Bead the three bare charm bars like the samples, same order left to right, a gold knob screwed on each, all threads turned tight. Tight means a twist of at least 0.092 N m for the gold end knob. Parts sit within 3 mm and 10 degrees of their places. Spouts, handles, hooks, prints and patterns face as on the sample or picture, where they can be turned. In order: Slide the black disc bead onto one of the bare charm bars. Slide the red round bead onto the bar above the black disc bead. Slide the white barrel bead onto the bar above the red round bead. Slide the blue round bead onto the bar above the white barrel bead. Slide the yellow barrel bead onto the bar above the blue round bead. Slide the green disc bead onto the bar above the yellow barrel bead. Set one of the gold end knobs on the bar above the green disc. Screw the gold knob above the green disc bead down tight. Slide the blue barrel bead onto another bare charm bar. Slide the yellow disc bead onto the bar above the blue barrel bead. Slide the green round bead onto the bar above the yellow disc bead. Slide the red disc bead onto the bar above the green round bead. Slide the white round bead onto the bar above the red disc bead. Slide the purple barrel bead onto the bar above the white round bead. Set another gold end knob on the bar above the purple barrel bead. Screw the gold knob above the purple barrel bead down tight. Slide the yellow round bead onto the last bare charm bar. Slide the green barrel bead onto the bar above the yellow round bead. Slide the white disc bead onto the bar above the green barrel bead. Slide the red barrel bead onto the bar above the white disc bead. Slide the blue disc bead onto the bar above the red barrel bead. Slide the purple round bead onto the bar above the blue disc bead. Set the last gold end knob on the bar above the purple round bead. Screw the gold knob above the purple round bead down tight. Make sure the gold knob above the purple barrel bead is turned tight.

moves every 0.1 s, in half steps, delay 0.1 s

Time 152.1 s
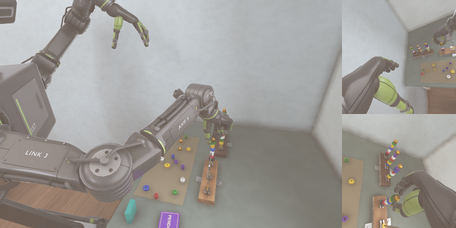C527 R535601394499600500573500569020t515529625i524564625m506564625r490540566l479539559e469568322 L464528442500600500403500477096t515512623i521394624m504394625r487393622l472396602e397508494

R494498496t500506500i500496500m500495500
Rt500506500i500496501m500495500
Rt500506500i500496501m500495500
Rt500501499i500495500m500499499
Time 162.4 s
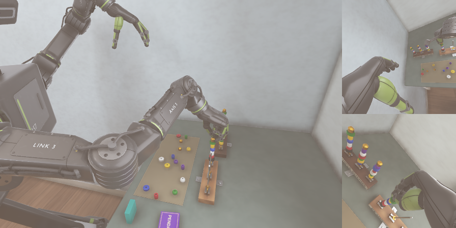C527 R536601395501600500600499505000t527549620i523557626m506555624r490543556l478542551e470567329 L464528442500600500403500477096t515512623i521394624m504394625r487393622l472396602e397508494

Ri498487495
Rt495510495
Rt494505498i499491497m500495497r500499501l500499501
Rt491491502i499501498m500504499r500498504l501499504
Rt490478504i500510500m500511501r500499506l500499505
Rt489476504i500511500m500512501r500498508l501498507
Rt487474504m500509501
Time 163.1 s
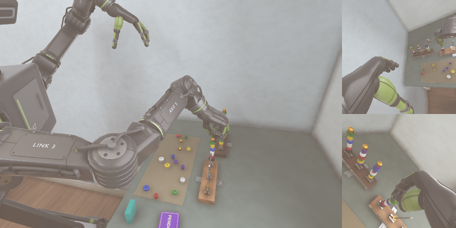C527 R536601395501600500600499505005t524542621i523562625m506562625r490542561l478540555e470566329 L464528442500600500403500477096t515512623i521394624m504394625r487393622l472396602e397508494

Rt489483501
Rt497496500r500500502
Rt501503501i500499500
Rt503505501
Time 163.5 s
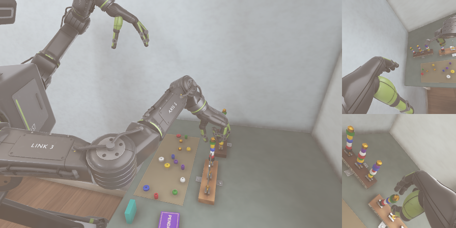C527 R535601394500600500600500505032t513521624i523568626m506568625r490540566l479539559e470567329 L464528442500600500403500477096t515512623i521394624m504394625r487393622l472396602e397508493

Rt502504500
Rt501502500
hold
Rt500502500i500498500m500497500
R497498497500494500500t501505499i500497499m500498499r500500499
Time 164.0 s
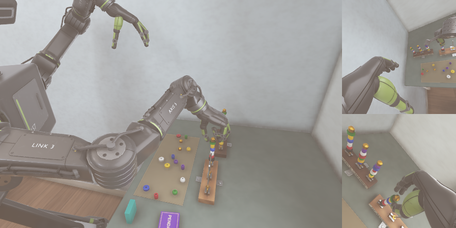C527 R535601394500600500600500506026t515526624i523567626m506568625r490540566l479539559e470567329 L464528442500600500403500477096t515512623i521394624m504394625r487393622l472396602e397508494

R494498496500484500500t500502500i500499500m500498500r501500500
R494500496501460502500t500505499i500497500m500498500r500500499
R497500497499434503500t500499501i500500501m500500501r500500501
R499500496500420500500t500499500
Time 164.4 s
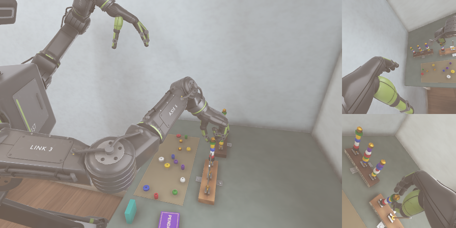C527 R534602394499600500596501527019t515531624i523564625m506565625r490540566l479539559e469568324 L464528442500600500403500477096t515512623i521394624m504394625r487393622l472396602e397508494

R499498498502420499500i500501500
R499496498502444499500t500499500
hold
Rr500500499
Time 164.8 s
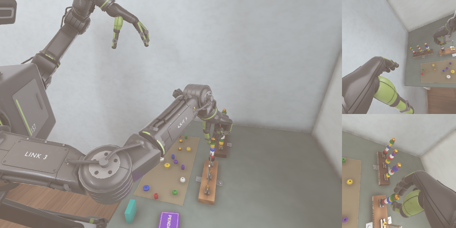C527 R535601394500600500573500568022t515529624i523565626m506565625r490540567l479539559e469569321 L464528442500600500403500477096t515512623i521394624m504394625r487393622l472396602e397508494

hold
Rt500503500i500496500m500496500
R497498499498500501500t500505500i500494500m500495500
Rt500505500m500495500
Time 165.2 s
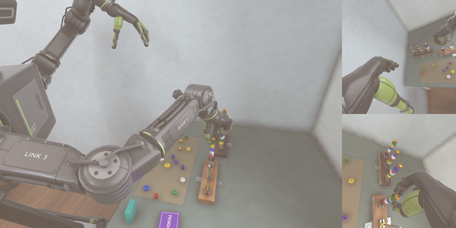C527 R535601394499600500573500568016t515531624i523562626m506562625r490540566l479539559e469569321 L464528442500600500403500477096t515512623i521394624m504394625r487393622l472396602e397508494

Rt500504500i500494500m500495500
R497498499t500504500i500499500m500495500
Rt500504500m500499499
Rt500506498i499494498m500496498
Rt501514495i498489497m500492496r500500497l500501498
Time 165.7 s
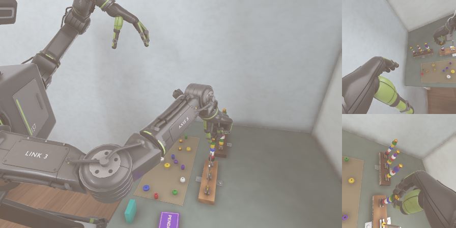C527 R535601394499600500573501569010t515535625i524559626m506560626r490540566l479539559e469569322 L464528442500600500403500477096t515512623i521394624m504394625r487393622l472396602e397508494

Rt502516494i498488496m500490496l501500497
Rt502517493m500490495r500500497l501500497
Rt502520492i498488495m499489495r500500497l501501498
Rt502522491i497487495m499489495r500500497l501500498
Rr500500497l500500498
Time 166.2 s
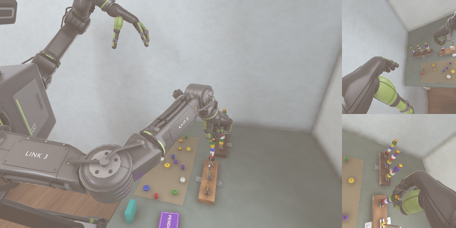C527 R535601394500600500573501569007t515536624i524557626m506558625r490540562l479540556e469569322 L464528442500600500403500477096t515512623i521394624m504394625r487393622l472396602e397508494

R497498499500518500500r500500497l500500498
R497498499500542500500i498487495l500500498
R497498497500554500500
R497498497499554498500r500501498l500501498e502492512
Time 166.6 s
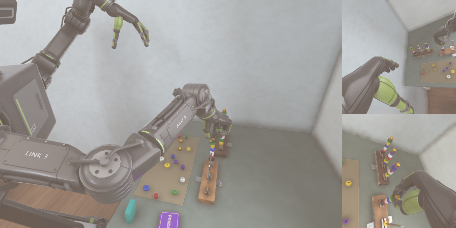C527 R535602394499600500585501553006t514536624i524556626m506558625r490540559l479540553e469569322 L464528442500600500403500477096t515512623i521394624m504394625r487393622l472396602e397508494

R499498498499536498500
R499498498500514500500
Rt507522491i497490496r499501499l500501499
hold
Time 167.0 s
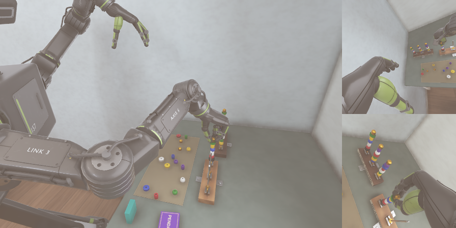C527 R535602394500600500594500533006t512536623i525555625m506558625r490541557l479541551e469568323 L463528442500600500403500477096t515512623i521394624m504394625r487393622l472396602e397508494

R499498496500502500500
R499498496500514500500t508522491r500502499
R499498498500528500500
R499498498500524500500
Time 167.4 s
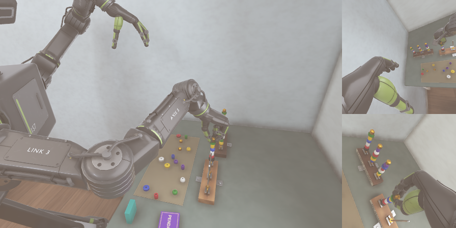C527 R535602394500600500596500527006t512536624i525555625m506558625r490542556l478542551e469568325 L464528442500600500403500477096t515512623i521394624m504394625r487393622l472396602e397508494

hold
hold
R499498496501508502500t510522491i497489495
R499496498501516502500
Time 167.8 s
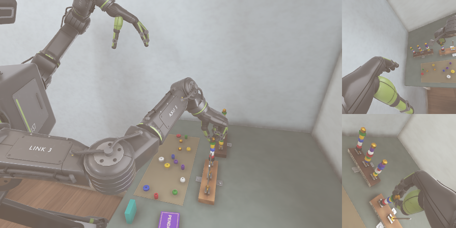C527 R535602394500600500598500519006t512536623i525555625m506558625r490543556l478542551e469567326 L464528442500600500403500477096t515512623i521394624m504394625r487393622l472396602e397508494

R499496498500512500500
R499496498
hold
Rt511522490
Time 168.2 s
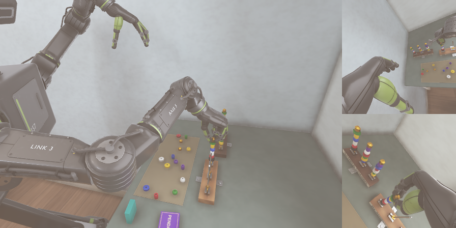C527 R535602394500600499599500512005t512536624i525555625m506558625r490543556l478542551e469567327 L464528442500600500403500477096t515512623i521394624m504394625r487393622l472396602e397508494

Rt508517494i497491497m500492497
R499496498500496500500t503506498i499497499m500497499
R499496498500492500500t499499500i500501500m500501500
R499496498500486500500t500497500i500503500m500504500
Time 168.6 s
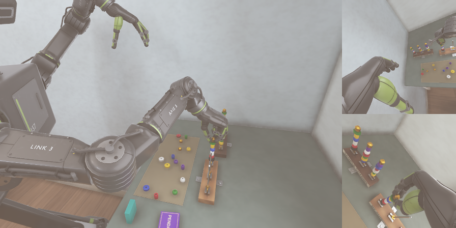C527 R535602394500600499599500514007t513535624i525556626m506558625r490543556l478542551e469567327 L464528442500600500403500477096t515512623i521394624m504394625r487393622l472396602e397508494

R497498499500476500500t500496500i500505500m500505500
R497498499501458502500t502494500i499509499m500508500r500498504l500499504
R497498499501442502500m500504500l500499503
R497496499502434499500t502497501i499504500r500498507l501498505e498498477
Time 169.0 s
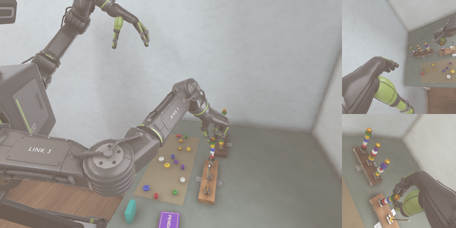C527 R535602394499600499593501538019t513530624i525564625m506565625r490542558l478541553e469568323 L464528442500600500403500477096t515512623i521394624m504394625r487393622l472396602e397508494

R497498499502436499500l500500503
R499496498500460500500m500500501r500500504l500500503
R498498501500486500500i500499500r500500502l500500503
Rr500500502l500500502
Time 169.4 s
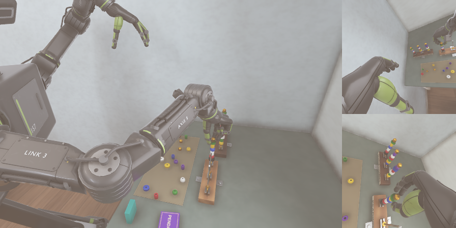C527 R535602394499600499573501569023t515528625i524566625m506565625r490541564l478540557e469568322 L464528442500600500403500477096t515512623i521394624m504394625r487393622l472396602e397508494

Rr500500502
Rt500506500i500496500m500494500l501499501
R497498497l501499501
Rt500506499i500495500m500494499
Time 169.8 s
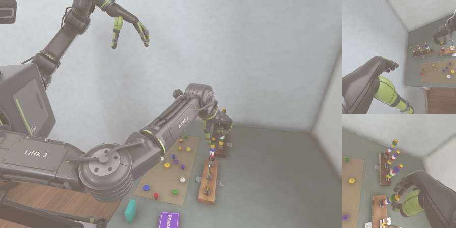C527 R535601394500600500573501569017t515531625i524563625m506562626r490540566l478539559e469568321 L464528442500600500403500477096t515512623i521394624m504394625r487393622l472396602e397508494

Rt500506499i500495500m500494499
Rt500505500i500495500m500499499
Rt500499500i500495500
Rt501505498i499498499m500496498
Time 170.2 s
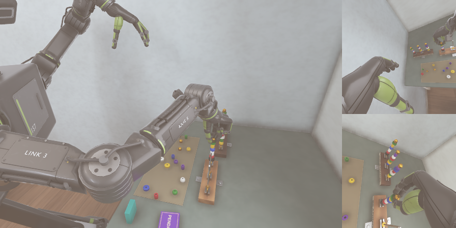C527 R535601394500600500573501569010t515534625i524558626m506560626r490540566l479539559e469568321 L464528442500600500403500477096t515512623i521394624m504394625r487393622l472396602e397508494

Rt502513495i498495498m500492497r500500497l500500498
Rt502517494i498493497m500490496l501500497
Rr500500497
Rr500500497l501501497
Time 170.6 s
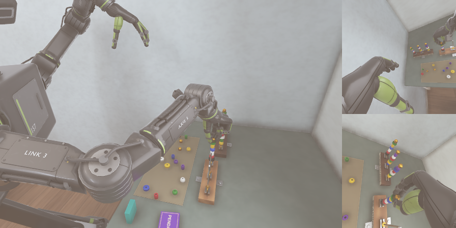C527 R535601394500600500573501569008t515536624i524557625m506559625r490540563l479539557e469568321 L464528442500600500403500477096t515512623i521394624m504394625r487393622l472396602e397508494

Rr500500497
R497498499500504500500r500500497l500500498
R497498499500522500500r500500497l500500498
R497498499500544500500
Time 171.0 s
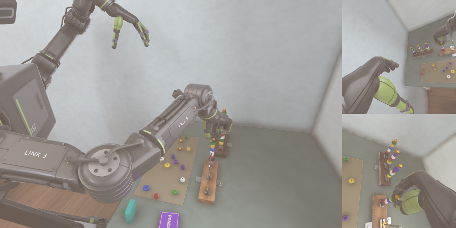C527 R535601394500600500577500563007t515536624i524557625m506559625r490540560l479540554e469568321 L464528442500600500403500477096t515512623i521394624m504394625r487393622l472396602e397508494

R497498499500554500500r500501497l500501498
R499496498500552500500
R499496498500532500500
Rr499501499l500501499
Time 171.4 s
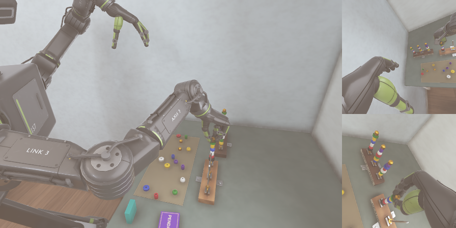C527 R534602394500600500594501534007t513536624i524557625m507559625r490541557l479541552e469568323 L464528442500600500403500477096t515512623i521394624m504394625r487393622l472396602e397508494

Rt505517494m499490496
Rt505519493i498493497m499489495r500501499
R499496496500504500500t506522491i498491496m499487494r500502499
R499496496500516500500
R499496496500524500500
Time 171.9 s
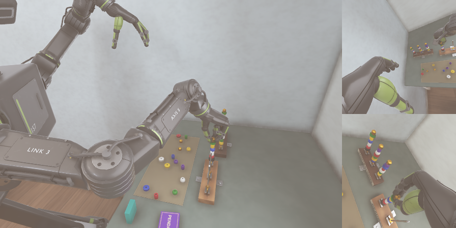C527 R534602394499600500595501531006t513536624i524556625m506559625r490543556l478541551e469567324 L464528442500600500403500477096t515512623i521394624m504394625r487393622l472396602e397508494

R499496496500518500500
R499496496500508500500
hold
Rt508522491
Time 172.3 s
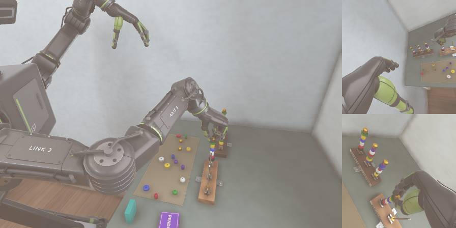C527 R534601394499600500598501521006t512537623i524556624m506559625r490543556l478542551e469567325 L464528442500600500403500477096t515512623i521394624m504394625r487393622l472396602e397508494

R499496496500502500500
R499496498500514500500
R501496497500524500500
R500496496500518500500
R499496496500508500500t509522491
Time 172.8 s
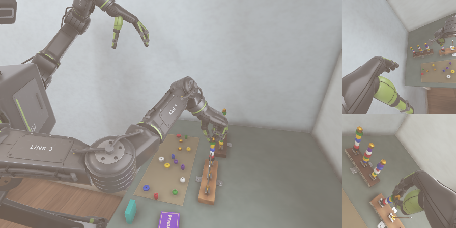C527 R535602394499600500599501511006t512537624i524556624m506559625r490543556l478542551e470567328 L464528442500600500403500477096t515512623i521394624m504394625r487393622l472396602e397508494

hold
hold
R499496496500514500500
R499496498500526500500
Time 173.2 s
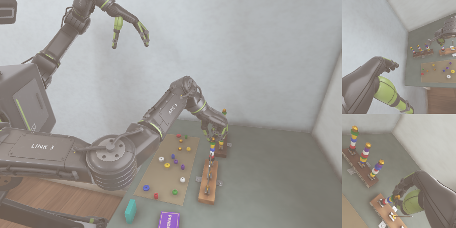C527 R534602394499600500600501508006t513537624i524556624m506559625r490543556l478542551e470567329 L464528442500600500403500477096t515512623i521394624m504394625r487393622l472396602e397508494

R499496498500518500500t510522491e502492516
R499496498500506500500
hold
hold
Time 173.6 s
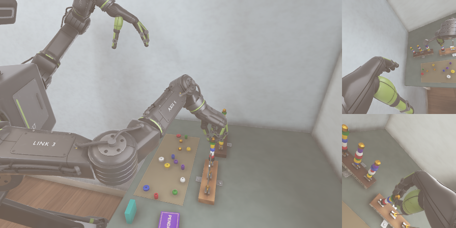C527 R535602394499600500600501497006t513537624i524556624m506559625r490543556l478542551e470566330 L464528442500600500403500477096t515512623i521394624m504394625r487393622l472396602e397508494

R499496498500508500500
R499496498500514500500
R499496498502512499500
Rt511523490i497490496m499489495
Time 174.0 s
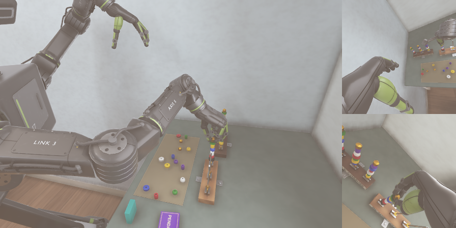C527 R535602394499600500600501491006t513536624i525556625m506558625r490543556l478542551e470566332 L464528442500600500403500477096t515512623i521394624m504394625r487393622l472396602e397508494

hold
hold
R499496496500508500500t500519492m500488495
R496496495498514501500t492510496
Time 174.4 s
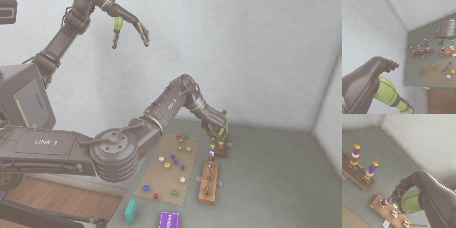C527 R535602395500600500599500489000t527550619i523554624m505556624r490543556l478542551e470566333 L464528442499600500403499477096t515512623i521394624m504394625r487393622l472396602e397508494

R492498497498510501500
R492498497
Rm500490495
Ri498489496
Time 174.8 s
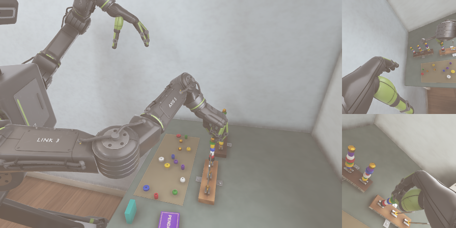C527 R536601395500600500598500482000t527550619i523557625m505555625r490543556l478542551e470566334 L464528442500600500403500477096t515512623i521394624m504394625r487393622l472396602e397508494

R497498497500500500500
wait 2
Rt492508497
Rt495508497m500491495
Rt494503499i499492497m501494497r500499501l500500501
Rt491490503i500501499m501504499r500498505l501499504
R495500498t490478505i500509501m501511501r500499506l501498507
Rt489475505i500511501m500512501r500498508
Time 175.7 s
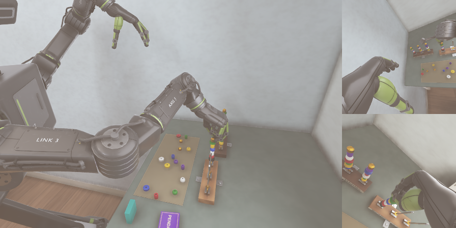C527 R536601394500600500598500482000t526549619i523559625m506557624r490542559l479541554e470565334 L464528442500600500403500477096t515512623i521394624m504394625r487393622l472396602e397508494

Rt487473505i500508501m500509502l500499504
Rt488479502m500504500
Rt496494501m500501500l500500501
Rt501503500i500499499r500500501
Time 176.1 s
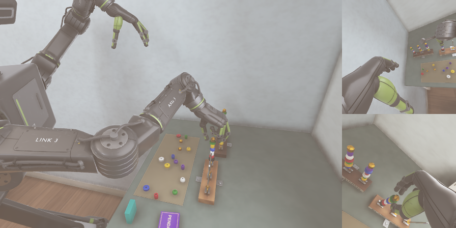C527 R535601394500600500598500482033t512520624i523568626m506568625r490540565l479539559e470566334 L463528442500600500403500477096t515512623i521394624m504394625r487393622l472396602e397508493

Rt503507500
hold
hold
hold
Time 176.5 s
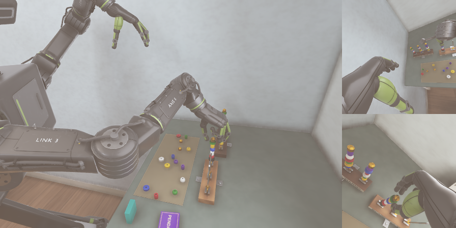C527 R535601394500600500598500482026t515526624i523567625m506568625r490540566l478539559e470566334 L464528442500600500403500477096t515512623i521394624m504394625r487393622l472396602e397508494

R496498500500492500500t500502500i500498500m500498500
R493498498500480500500t501506499m500497499r500500499
R495500498501458502500t500502500m500498500r499500500
R497500497501436502500t501508498i500497499m500496499r500500499
